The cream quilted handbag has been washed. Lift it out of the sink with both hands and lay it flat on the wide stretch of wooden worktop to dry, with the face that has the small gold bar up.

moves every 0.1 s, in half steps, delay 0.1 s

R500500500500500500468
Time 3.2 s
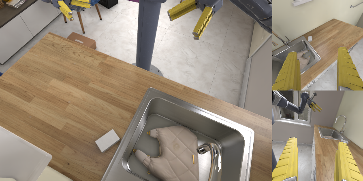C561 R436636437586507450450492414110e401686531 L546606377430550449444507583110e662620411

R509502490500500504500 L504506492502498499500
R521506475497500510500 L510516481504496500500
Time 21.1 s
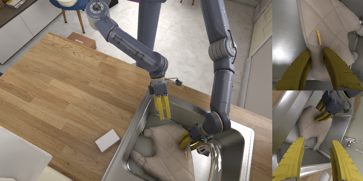C561 R539684321521572433506431428079e462626415 L571720292465591476406466507030e609648389

L500488506510494505500
L502482510516492509500
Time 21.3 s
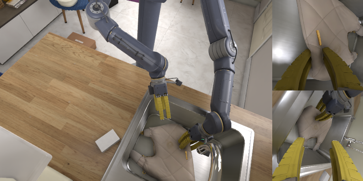C561 R539684321521572433506431428079e462626415 L571719293464591478407464505030e609647388

L503480514519490510500
L503474514519488512500
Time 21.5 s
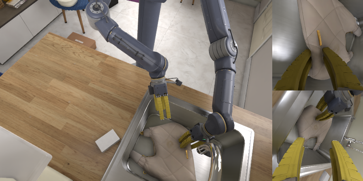C561 R539684321521572433506431428079e462626415 L571718294462591482408461500030e608646388

L503472514522488513500
L502474516522488513500
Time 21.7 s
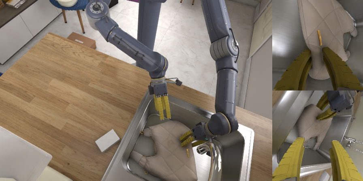C561 R539684321521572433506431428079e462626415 L572714296457590489411456490030e608643386

L498474518522488513500
L499472520522486513500
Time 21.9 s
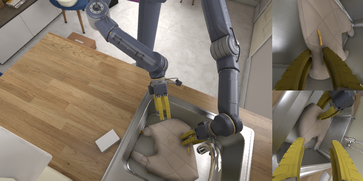C561 R539684321521572433506431428079e462626415 L572712297454589492413454484030e608642386

L497472520522488513500
L498472522522488513500
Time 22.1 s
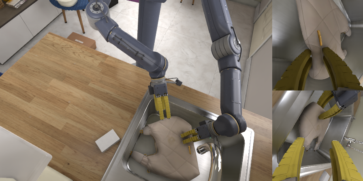C561 R539684321521572433506431428079e462626415 L572709300449586498417451474030e609640385

L497474520520488514500
L497478516517490511500
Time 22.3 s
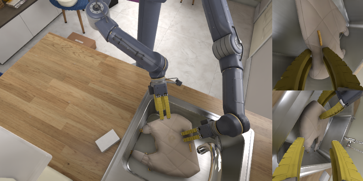C561 R539684321521572433506431428079e462626415 L571706302446584501420450468029e609640385

L499484513514494508500
L498490507
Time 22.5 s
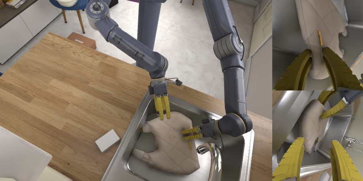C561 R539684321521572433506431428079e462626415 L571704303443582504423449462029e610639385

L499496503503500503500
hold
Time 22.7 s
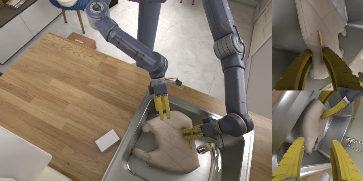C561 R539684321521572433506431428079e461626415 L571704304443582506423449461029e610639385

hold
hold
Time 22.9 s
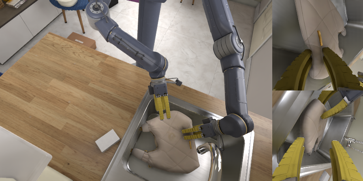C561 R539684321521572433506431428079e462626415 L571704304442581506424449461029e609638385

R500512496503502501507 L504498500
R499526492504502500500 L506498500
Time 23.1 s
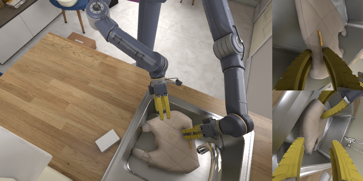C561 R539685321520572433505431428079e462626415 L571704304442581506424449461029e609638385

R501536491507504502500 L508498499
R500540489507504502500 L508498499
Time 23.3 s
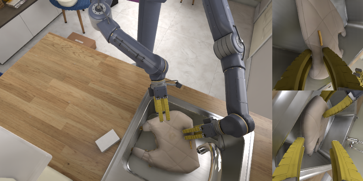C561 R539688320519573435505433426083e464628415 L572703304442581506424449461029e610638385

R500544489507504502500 L510498498
R500544487507504502500 L509498496
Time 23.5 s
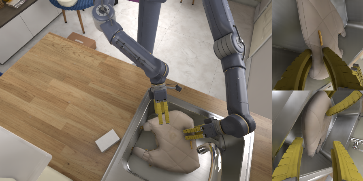C561 R539694318517576437504436424086e470630416 L573703303442581506424449461029e609637384

R501538485504504500500 L507498497
R506532481499504498500 L506496498
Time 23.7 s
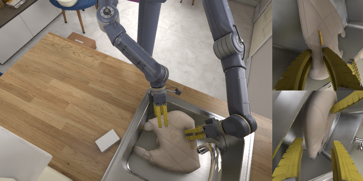C561 R539697317517577438503437422086e472631416 L574703303442581506424449461029e609637384

R508524476494502496500 L504498499
R514518474491498493500
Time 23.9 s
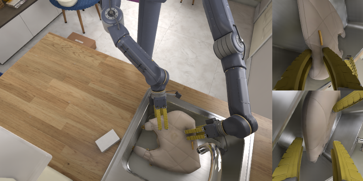C561 R540701314517576437501436423086e479635417 L574703303442581506424449461029e608636384

R514512474490498491500
R511510479491498493500
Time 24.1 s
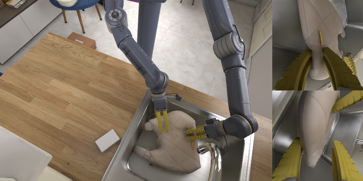C561 R541703311520574435501434425086e481636418 L574703303442581506424449461029e608636384

R507504489
R500500496
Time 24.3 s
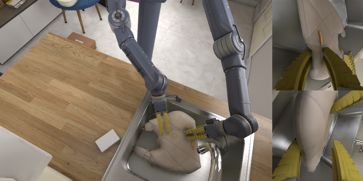C561 R542704310522572434499432427086e485637419 L574703303442581506424449461029e608636384

hold
hold
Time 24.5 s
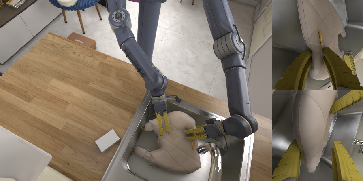C561 R542703309522571433499432427086e485637419 L574703303442581506424449461029e608636384

R502500499500500500460
R500500500500500500460
